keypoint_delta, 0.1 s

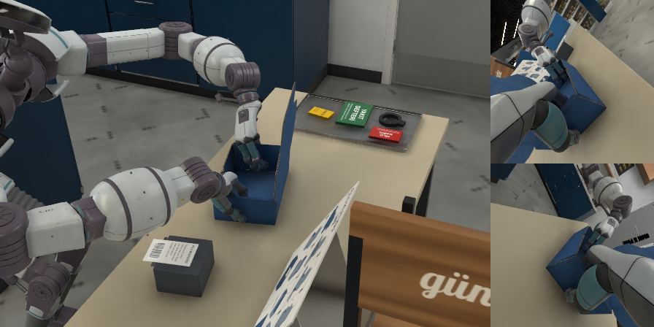R -56 1056 1292, 45 89 1, 10 -6 99, 2, tips 24 46 151, 34 69 154, 6 69 154. L -2 1049 1523, 40 91 -12, 21 4 98, 21, tips 21 -38 152, 30 -80 154, 6 -77 154. Base. Camera 1084, -3 57 82, 100 4 0

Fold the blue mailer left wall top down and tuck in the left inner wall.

R503521499499500504497501495t502531486i494476489m500489495 L501501499496499484503500516t502480494i500513496m500506497 B500500500
